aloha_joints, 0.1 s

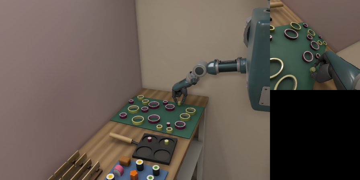R joints -28 50 18 98 57 -42 -8, 394 -460 39, 2 -1 -100, 100 1 2, 6, tips 15 32 125, 15 61 126, 7 44 71, -9 40 63, -22 39 57. Torso joints 797. Base. Camera 149 622 660, 38 -82 -43, -92 -38 -9
[-0.495, 0.869, 0.306, 1.714, 0.994, -0.740, -0.137, 0.06, 0.015, 0.032, 0.125, 0.015, 0.061, 0.126, 0.007, 0.044, 0.071, -0.009, 0.040, 0.063, -0.022, 0.039, 0.057, 0.797, 0.000, 0.000, 0.000]

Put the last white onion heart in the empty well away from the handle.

[-0.523, 0.872, 0.342, 1.793, 0.959, -0.787, -0.073, 0.00, 0.015, 0.034, 0.125, 0.016, 0.058, 0.126, 0.007, 0.044, 0.071, -0.010, 0.040, 0.063, -0.021, 0.039, 0.057, 0.797, 0.000, 0.000, 0.000]
